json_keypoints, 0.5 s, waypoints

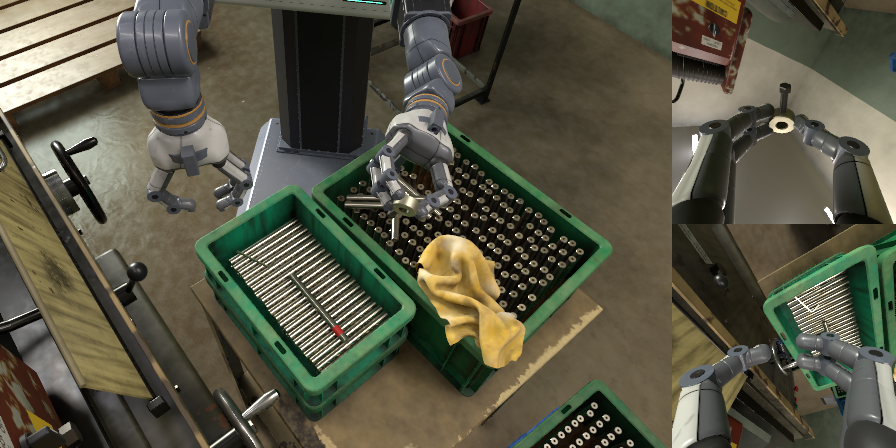R 711 -46 1029, 9 5 -99, -37 93 2, 24, tips 0 -22 130, 12 20 131, -12 20 131. L 731 216 1114, 99 -12 10, 15 91 -39, 19, tips 0 18 144, 12 -18 146, -12 -19 146. Camera 1119 163 1617, -56 -5 -82, -12 99 3
{"right": {"points": [700.1, -51.8, 1147.9, 719.0, -66.3, 1028.2, 702.6, -25.0, 1028.9], "thumb": [0.0, -21.6, 130.1], "index": [11.5, 19.8, 130.7], "middle": [-11.5, 20.0, 130.5]}, "left": {"points": [612.7, 230.6, 1102.3, 734.2, 234.1, 1106.3, 728.4, 198.4, 1121.6], "thumb": [0.0, 17.9, 143.9], "index": [11.5, -18.1, 145.5], "middle": [-11.5, -19.0, 145.9]}}

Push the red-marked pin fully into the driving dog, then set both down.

{"right": {"points": [703.9, 37.5, 1083.7, 738.0, 37.6, 966.5, 711.3, 72.6, 967.0], "thumb": [0.0, -21.4, 130.1], "index": [11.5, 19.8, 131.1], "middle": [-11.5, 20.4, 131.0]}, "left": {"points": [600.4, 223.9, 1086.2, 695.9, 164.0, 1129.0, 679.5, 146.2, 1133.7], "thumb": [0.0, -8.5, 131.3], "index": [11.5, 4.4, 135.6], "middle": [-11.5, 5.5, 135.0]}}
